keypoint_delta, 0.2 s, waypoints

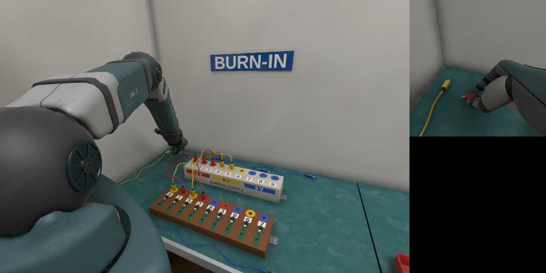R -175 468 911, -42 85 32, 60 -1 80, 2, tips 16 33 124, 16 56 125, 7 44 66. Base. Camera 508, -2 39 92, 100 6 0

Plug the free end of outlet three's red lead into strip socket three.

R497491507510507490503508484t500506499i501494499m500501499 B500500500
